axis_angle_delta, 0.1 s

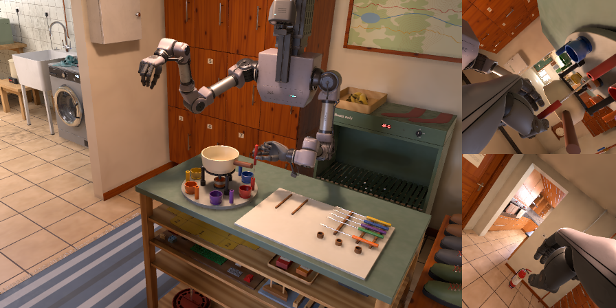R 644 -406 501, 46 -2 -89, 89 9 45, 30, tips 15 25 125, 22 69 125, 5 70 125, -11 40 66, -27 38 59. L 466 28 200, 68 -74 1, 74 68 -3, 25, tips 15 -27 124, 22 -67 126, 5 -66 125, -11 -40 65, -27 -38 59. Base. Camera 1995 606 931, -83 -38 -41, -43 90 3

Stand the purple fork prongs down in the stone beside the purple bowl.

right position: 0.0 0.0 0.0; thumb: 0.0 0.0 0.0; index: 0.0 0.0 0.0; ring: 0.0 0.1 -0.1; little: 0.0 0.0 0.0
left position: -0.7 0.9 0.2; gripper: 2.5; thumb: 0.0 0.0 0.0; index: 0.0 -0.1 0.0; middle: 0.0 0.0 0.0; ring: 0.0 0.0 0.1; little: 0.0 0.0 0.1
